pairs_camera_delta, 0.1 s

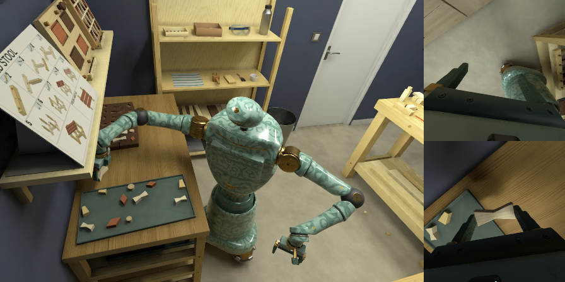R -539 146 1178, -28 72 63, 12 -63 77, 82. L 362 564 1193, -8 76 64, -90 -33 28, 110. Base. Camera 1869, 8 -76 -64

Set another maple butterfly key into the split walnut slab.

R: position x=-9 y=-35 z=+43 rotation rx=-0.2 ry=+6.0 rz=+4.5 grip=-10 | L: position x=+0 y=+0 z=+0 rotation rx=-0.1 ry=+0.0 rz=+0.0 | base forward=+0 left=+0 turn_left=+0.0
